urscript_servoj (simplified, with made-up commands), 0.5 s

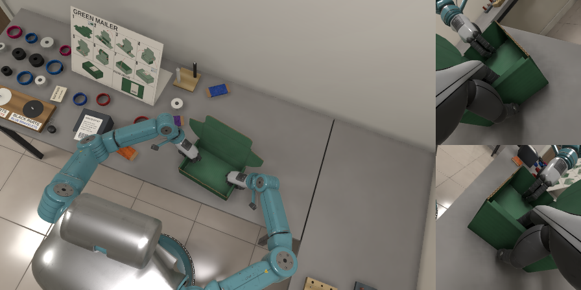R joints 77 35 -85 77 107 -57 -62, 518 -118 17, 0 0 -100, -4 100 0, 7, tips 15 34 124, 21 56 124, 4 57 121. L joints 51 28 -47 88 74 -74 -45, 500 101 19, 0 0 -100, -12 99 0, 8, tips 14 -36 123, 19 -59 125, 4 -60 124. Torso joints 272. Base. Camera 146 -209 1381, 32 17 -93, 58 -81 5
right: servoj([1.3424, 0.6040, -1.4838, 1.3475, 1.8646, -0.9961, -1.0802])
right: rq_move(236)
right: set_thumb([0.015, 0.034, 0.124])
right: set_index([0.021, 0.056, 0.124])
right: set_middle([0.004, 0.057, 0.121])
left: servoj([0.8949, 0.4960, -0.8133, 1.5407, 1.2882, -1.2896, -0.7859])
left: rq_move(234)
left: set_thumb([0.014, -0.036, 0.123])
left: set_index([0.019, -0.059, 0.125])
left: set_middle([0.004, -0.060, 0.124])
set_torso([0.272])
set_base([0.000, 0.000, 0.0000])

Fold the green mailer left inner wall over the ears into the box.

right: servoj([1.3398, 0.6035, -1.4835, 1.3456, 1.8649, -0.9939, -1.0828])
right: rq_move(158)
right: set_thumb([0.015, 0.021, 0.124])
right: set_index([0.021, 0.077, 0.125])
right: set_middle([0.004, 0.071, 0.124])
left: servoj([0.8942, 0.4951, -0.8137, 1.5385, 1.2878, -1.2884, -0.7875])
left: rq_move(165)
left: set_thumb([0.015, -0.022, 0.124])
left: set_index([0.020, -0.071, 0.126])
left: set_middle([0.004, -0.071, 0.125])
set_base([0.000, 0.000, -0.0002])
